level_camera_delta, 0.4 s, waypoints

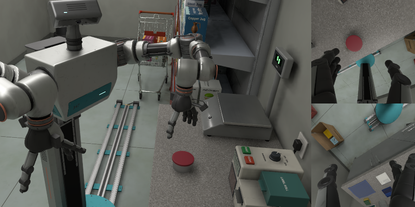R -256 553 605, 0 100 0, 55 0 83, 126, tips 0 -76 145, 23 103 129, 0 74 147, -23 103 129. L 127 621 944, 0 100 0, -63 0 -78, 114, tips 0 66 146, 23 -66 148, 0 -66 148, -23 -66 148. Base. Camera 855, 3 49 87, 100 -5 0

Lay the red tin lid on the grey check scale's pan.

R500500500500500500500t500500500i500500500r500500500 L518572536500514500491t500501499i500502499m500502499r500502499
